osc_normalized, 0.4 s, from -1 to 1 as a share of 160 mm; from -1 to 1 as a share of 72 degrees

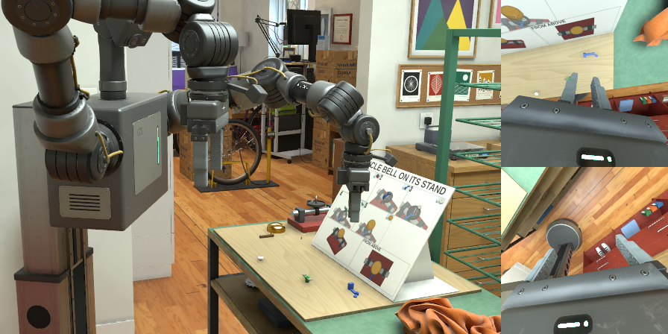R 367 -408 1253, 0 0 -100, 0 -100 0, 110. L 629 25 1060, -1 0 -100, 11 -99 0, 26. Base. Camera 570 -1373 1477, -13 97 -22, 99 14 2

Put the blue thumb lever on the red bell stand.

[0.000, 0.000, 0.000, 0.000, 0.000, 0.000, -1.00, -0.002, -0.003, -0.559, 0.006, 0.003, 0.183, 0.52, 0.000, 0.000, 0.000]
